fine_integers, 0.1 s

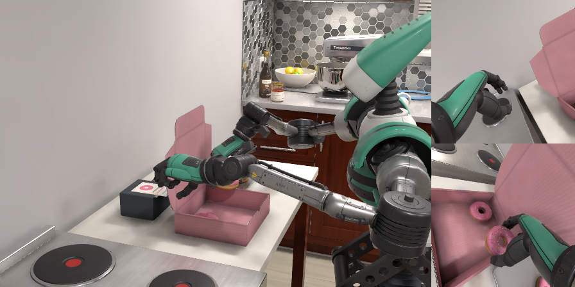R 485 -52 99, -2 -1 -100, 88 48 -2, 71, tips 16 3 125, 24 89 126, 7 90 125, -10 42 58, -21 41 52. L 561 288 212, 47 -34 -81, -82 17 -55, 34, tips 15 -22 125, 24 -71 126, 6 -71 125, -10 -40 66, -22 -39 60. Base. Camera 272 1388 681, 16 -94 -30, -99 -17 0
48500,-5177,9929,-15985,-26903,206,7146,1603,328,12479,2371,8943,12614,653,9006,12542,-979,4178,5794,-2148,4105,5236,56140,28819,21162,-17086,22574,-8733,3438,1515,-2199,12461,2381,-7144,12558,589,-7129,12529,-995,-3971,6595,-2159,-3872,5971,0,0,0

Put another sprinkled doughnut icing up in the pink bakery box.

49083,-2666,9792,-14955,-27582,-28,5646,1615,976,12524,2372,8752,12633,649,8523,12523,-1000,4139,5825,-2116,4112,5234,56126,28787,21195,-17080,22577,-8744,3386,1530,-2200,12465,2378,-7060,12511,588,-7149,12536,-1000,-3977,6591,-2104,-3871,6015,-8,-2,2
